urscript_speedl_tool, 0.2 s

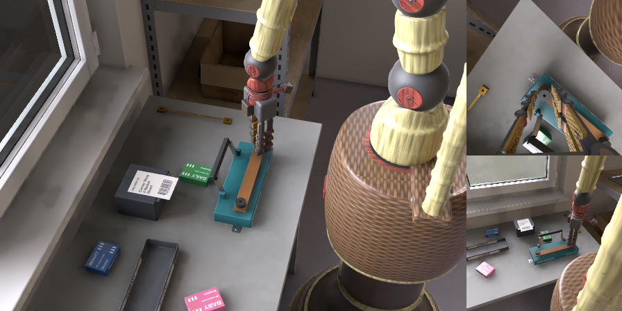R 55 1272 1263, 0 100 0, 48 0 -88, 34. Camera 2098, -1 72 69, 100 1 0

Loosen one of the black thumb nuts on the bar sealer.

speedl(in_tool([0.002, -0.001, 0.003, -0.01, 0.00, 2.19]), a=5)
rq_move(188)
